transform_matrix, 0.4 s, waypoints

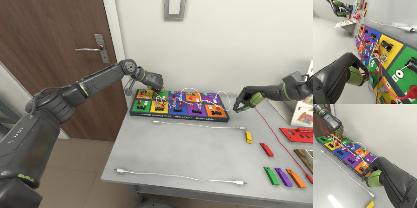R 472 -283 136, -11 35 -93, 96 29 0, 0, tips 15 43 124, 17 54 126, 6 44 68, -10 42 60, -21 40 55. L 644 55 80, 54 -10 -84, 13 99 -3, 1, tips 14 -35 124, 16 -56 126, 6 -45 64, -10 -43 57, -22 -42 52. Base. Head 6 42. Camera 105 7 467, 74 7 -67, 10 -100 0
right matrix: -0.271 0.956 -0.110 0.472 0.889 0.293 0.353 -0.283 0.370 -0.002 -0.929 0.136; gripper: 0.000; thumb: 0.015 0.043 0.124; index: 0.017 0.054 0.126; middle: 0.006 0.044 0.068; ring: -0.010 0.042 0.060; little: -0.021 0.040 0.055
left matrix: -0.831 0.132 0.540 0.644 0.093 0.991 -0.098 0.055 -0.548 -0.031 -0.836 0.080; gripper: 0.001; thumb: 0.014 -0.035 0.124; index: 0.016 -0.056 0.126; middle: 0.006 -0.045 0.064; ring: -0.010 -0.043 0.057; little: -0.022 -0.042 0.052
base: 0.000 0.000 0.000
head: 0.100 0.733

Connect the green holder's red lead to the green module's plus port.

right matrix: -0.271 0.956 -0.110 0.473 0.889 0.292 0.353 -0.283 0.369 -0.002 -0.929 0.135; thumb: 0.015 0.046 0.123; index: 0.017 0.050 0.125; middle: 0.006 0.044 0.067; little: -0.021 0.040 0.054
left matrix: -0.826 0.132 0.548 0.645 0.090 0.991 -0.104 0.055 -0.556 -0.036 -0.830 0.074; gripper: 0.000; thumb: 0.015 -0.042 0.122; index: 0.017 -0.049 0.123; little: -0.021 -0.042 0.052
